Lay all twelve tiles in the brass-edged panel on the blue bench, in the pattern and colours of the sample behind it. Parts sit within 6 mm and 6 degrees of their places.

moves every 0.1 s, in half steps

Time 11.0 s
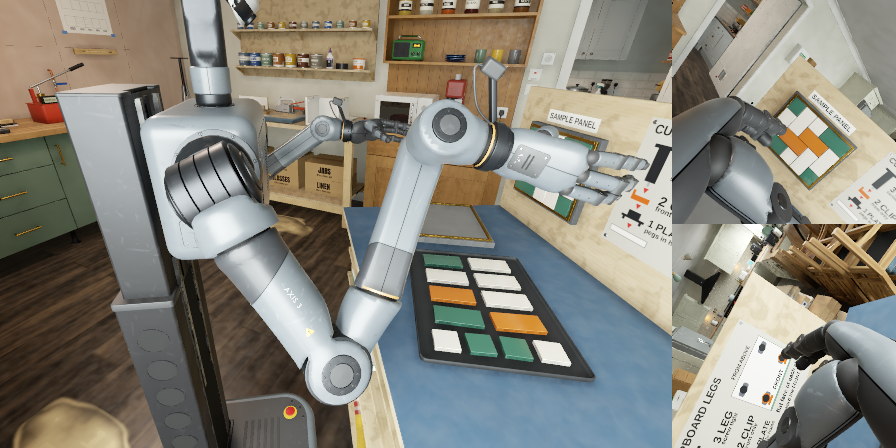C526 R589523368584507554551527418096t517487622i529606624m506607625r482607621e501591336 L545543494577515438436506423096t517513622i529394624m506393625r482393621e421589508

hold
hold
R500504497497500503500
R502512493493498504500
R503520489489496505500e490504493
R505526485483496508500e489504491
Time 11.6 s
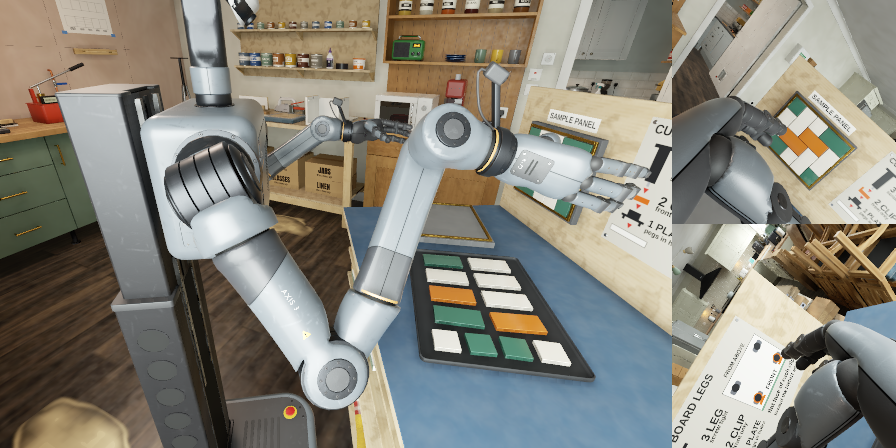C526 R590527367582514555551523417096t517487622i529606624m506607625r482607621e500592335 L545543494577515438436506423096t517513622i529394624m506393625r482393621e421589508

R503534480478494512500e485504487
R504542477474492516500e482506481
R501548472471490516500e481506480
R500556467467486517500e475506477
R497560465461484520500e471504475
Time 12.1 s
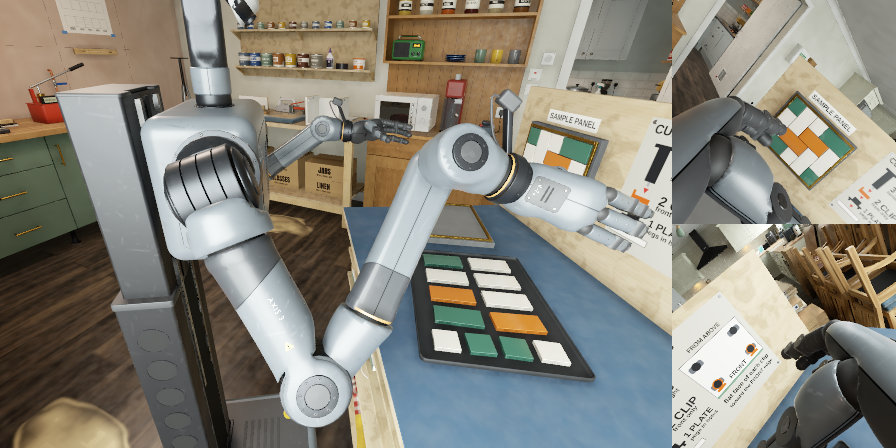C526 R590541359572541555558508419096t517487622i529606623m506607625r482607621e495593330 L545543494577515438436506423096t517513622i529394624m506393625r482393621e421589508

R491564462460482521500e468502472
R486568456458478523500e466504469
R480570453455472523500e464502468
R473570451454468524500e463500466
R468570448453466525500e460496466
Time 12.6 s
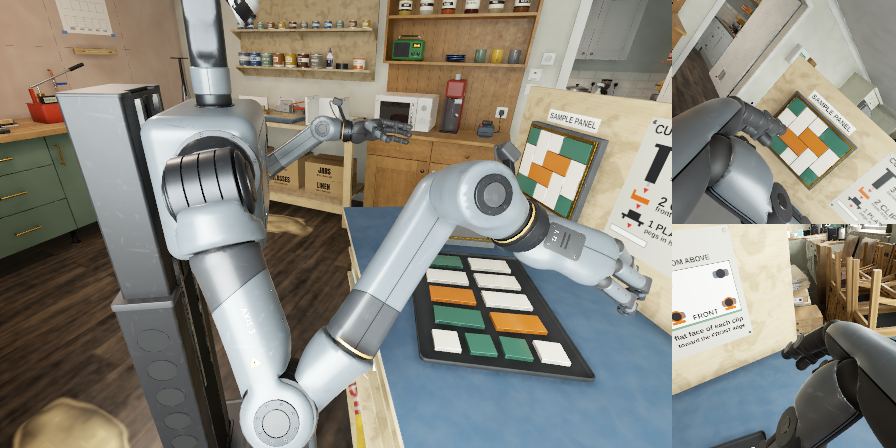C526 R583561346546576546577492436096t517487622i529606623m506607625r482607621e485594322 L545543494577515438436506423096t517513622i529394624m506393625r482393621e421589508

R462568445451462524500e456494465
R455566443453456523500e453492465
R449562443454452524500e453492465
R444556443454448521500e452488463
R441550443456444520500e450484464
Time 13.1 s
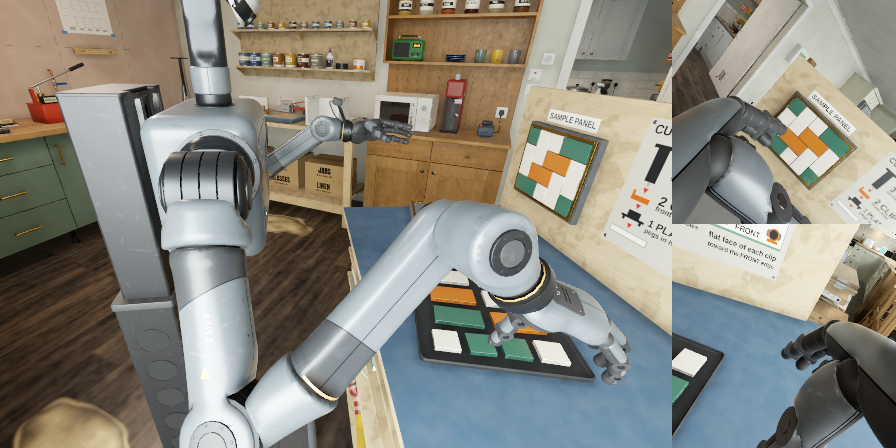C526 R568579330512597520598492481096t517487622i529606623m506607625r482607621e472592312 L545543494577515438436506423096t517513622i529394624m506393625r482393621e421589508

R438544443457442518500e452482466
R437538444460440516500e452478466
R437530447463436516500e453476467
R438522449466434513500
R441518451469434510500
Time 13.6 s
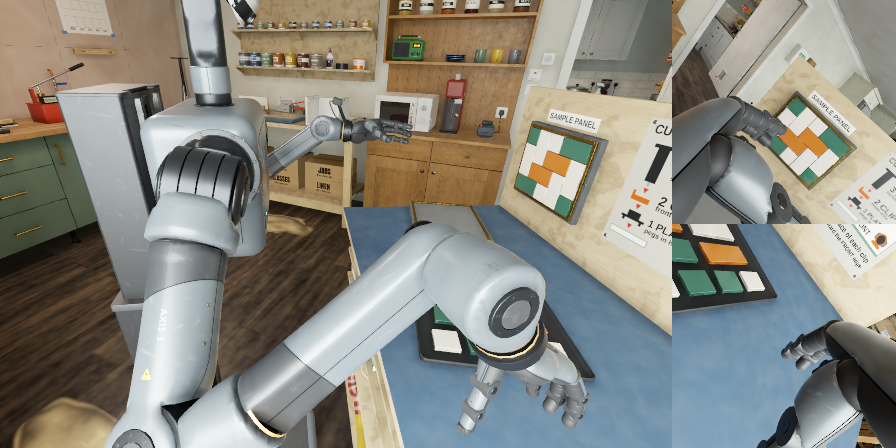C526 R550588314496599487591509540096t517487622i529606623m506607625r482607621e458586304 L545543494577515438436506423096t517513622i529394624m506393625r482393621e421589508

R443512457470432509500
R446506463473430506500e460466472
R450502467477432505500e460464475
R456498470479434504500e465464478
R460496475482434501500e468464481
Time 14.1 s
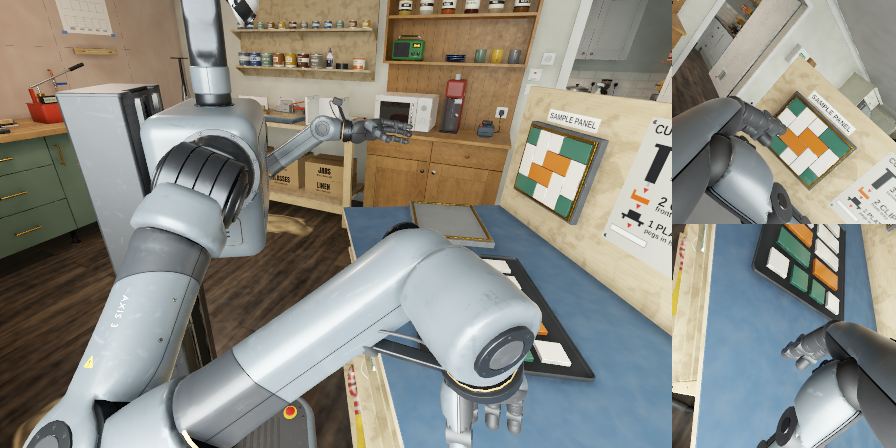C526 R537589304508593465549526583096t517487622i529606623m506607625r482607621e447577297 L545543494577515438436506423096t517513622i529394624m506393625r482393621e421589508

R462494480486436500500e469466482
R468492486489440500500e474466484
R472490491490444498500e478466485
R476490492492448497500e479468487
R479490495493452498500e482472490
